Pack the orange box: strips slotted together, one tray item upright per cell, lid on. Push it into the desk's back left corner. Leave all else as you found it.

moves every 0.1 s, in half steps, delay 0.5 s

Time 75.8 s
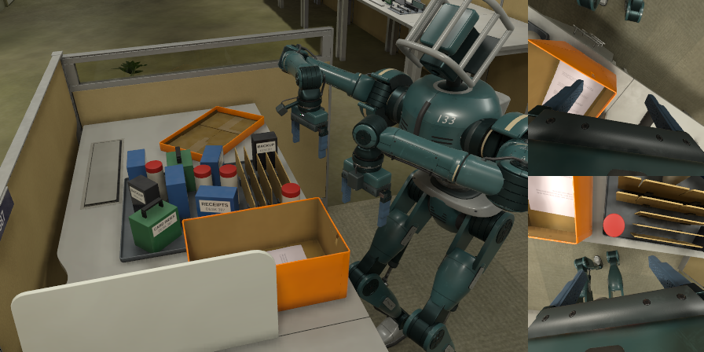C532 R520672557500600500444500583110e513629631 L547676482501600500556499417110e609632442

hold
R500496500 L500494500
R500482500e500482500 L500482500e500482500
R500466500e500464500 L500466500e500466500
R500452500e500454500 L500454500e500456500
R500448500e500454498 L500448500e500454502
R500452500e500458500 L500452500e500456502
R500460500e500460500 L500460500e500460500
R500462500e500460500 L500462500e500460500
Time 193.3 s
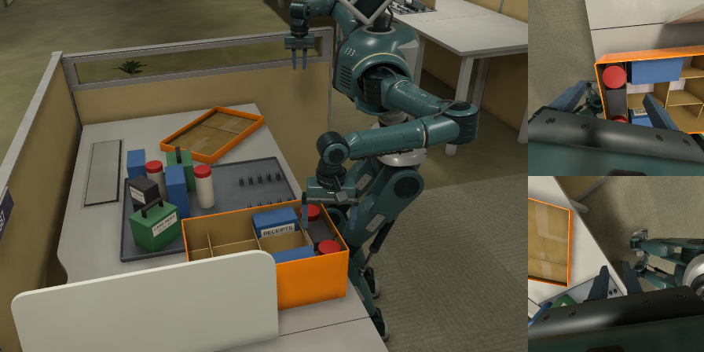C532 R522660695500600500600500495026e562616758 L527685481500600500400500497101e600624497

hold
hold
B500500498
B500500490
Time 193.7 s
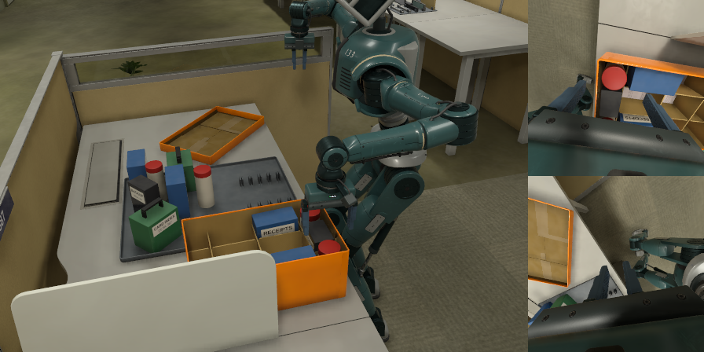C532 R522660695500600500600500495026e562617758 L527688481500600500401500484104e600625497

B500500480
B500500469
B500500459
B500500449
B500500442
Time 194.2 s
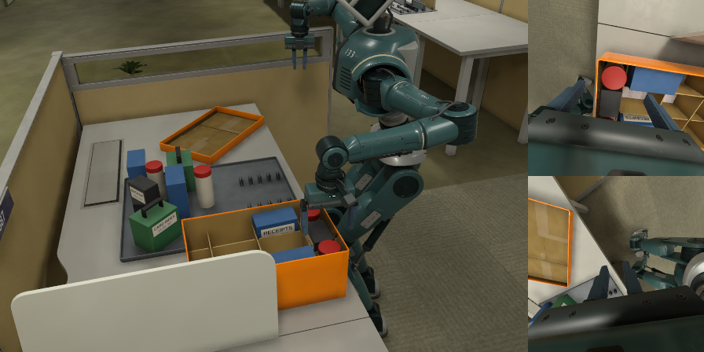C532 R523660696500600500600500494026e563617758 L525688482500600500401500486104e598625497

B500500435
B500500429
B500500424
B500500422
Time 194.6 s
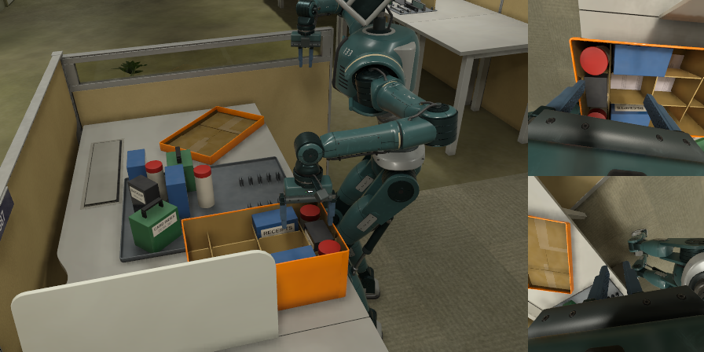C532 R530660702500600500599500484026e574617760 L511688488500600500400500495104e588625496

B500500420
B500500421
B500500423
B500500426
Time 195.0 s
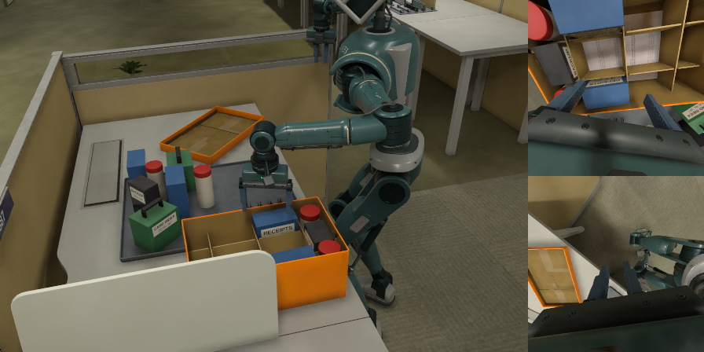C532 R549660713500600500592500462026e607617759 L482688510500600500402500518104e556625500

B500500430
B500500436
B500500443
B500500452
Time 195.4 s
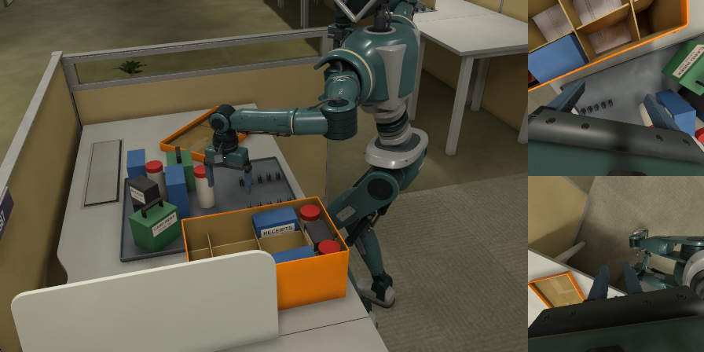C532 R571660719500600500581500441026e639617750 L457688538500600500409500541104e527625511

B500500461
B500500471
B500500481
hold
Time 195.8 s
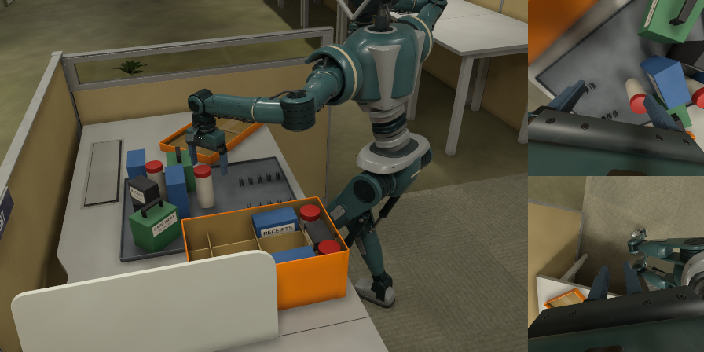C532 R590660721500600500568500426026e662617737 L443688565500600500419500558104e506625525

hold
hold
hold
hold
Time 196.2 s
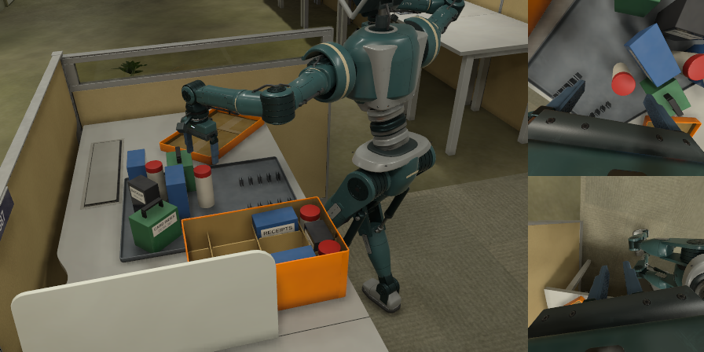C532 R598660720500600500561500421026e671617731 L438688578500600500424500565104e498625532

L472502495
L443506490
L423510488
L415510486
L413508485
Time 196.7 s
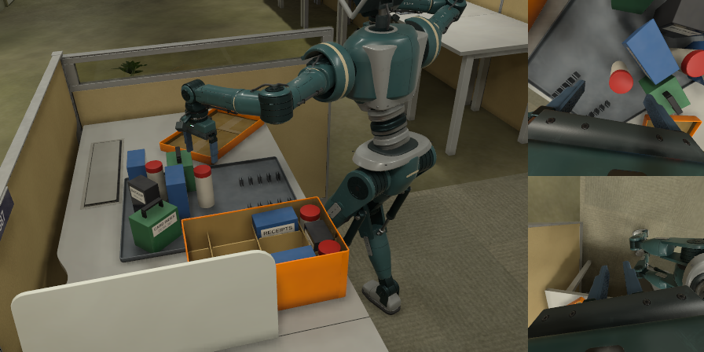C532 R599660720500600500560500420026e672617730 L438688579500600500425500566104e496625533

L413508487
L411508487
L411510485
L413510485
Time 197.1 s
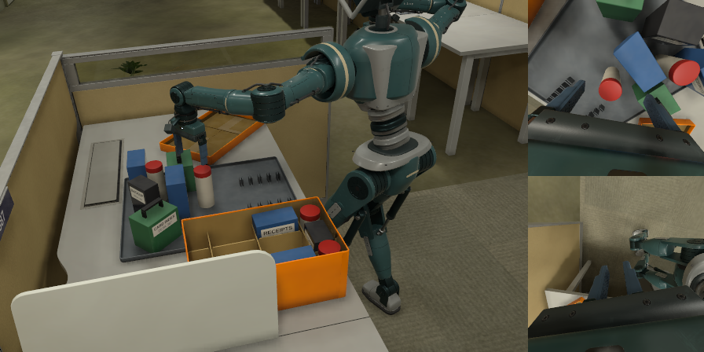C532 R599660720500600500560500420026e672617730 L427689577501600500425500566104e490626537

L417508486
L435506488
L456504494
L477502494
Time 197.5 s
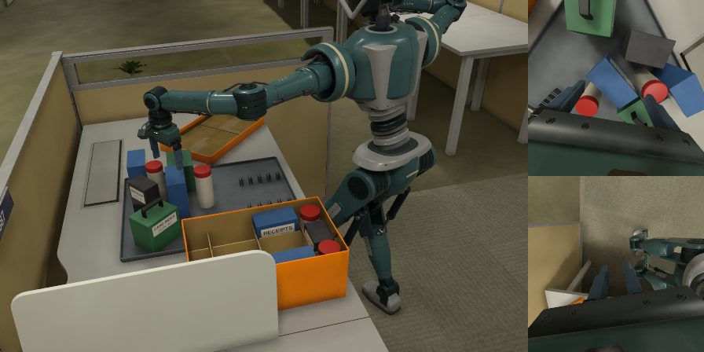C532 R599660720500600500560500420026e672617730 L406691574501600500425500566104e474629550

L490500498
hold
hold
hold
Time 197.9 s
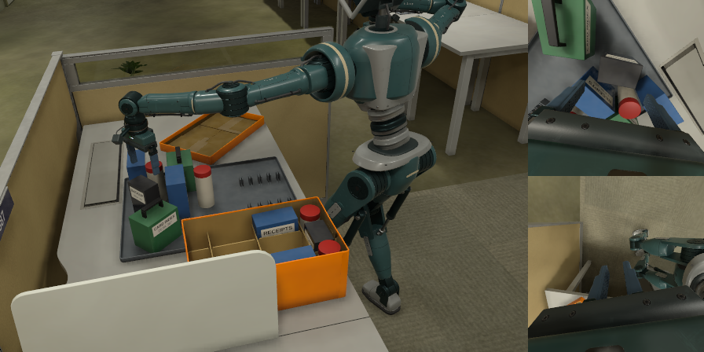C532 R599660720500600500560500420026e672617730 L390692571501600500425500566104e464633566

L502516492498498500500
L503532486
L503546488498498500500
L501550494
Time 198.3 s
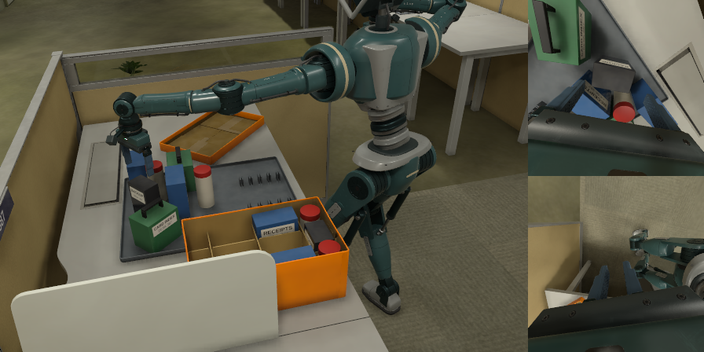C532 R599660720500600500560500420026e672617730 L388692571500600500425500566104e463633568

L500548498
L498542500500500502500
L498532500
L500520500
